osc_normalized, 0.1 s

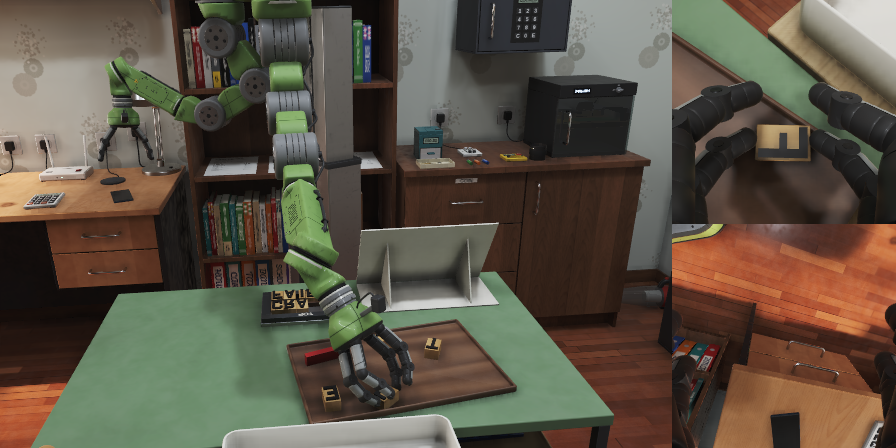R 361 -386 207, 10 8 -99, 99 -13 9, 126, tips 18 -74 147, 18 74 147, -18 74 147, -18 -74 147. L 232 834 42, -19 66 -72, 96 28 0, 29, tips 18 23 146, 18 -22 146, -18 -27 147, -18 27 147. Base. Camera 708 1471 619, -48 -81 -35, -85 52 -2

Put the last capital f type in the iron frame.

[0.000, 0.000, 0.000, 0.000, 0.000, 0.000, -1.00, 0.000, 0.000, 0.000, 0.000, 0.000, 0.000, 0.000, 0.000, 0.000, 0.000, 0.000, 0.000, 0.000, 0.000, 0.000, 0.000, 0.000, 0.000, 0.47, 0.000, 0.000, 0.000, 0.000, 0.000, 0.000, 0.000, 0.000, 0.000, 0.000, -0.009, 0.000, 0.000, 0.000, 0.000]
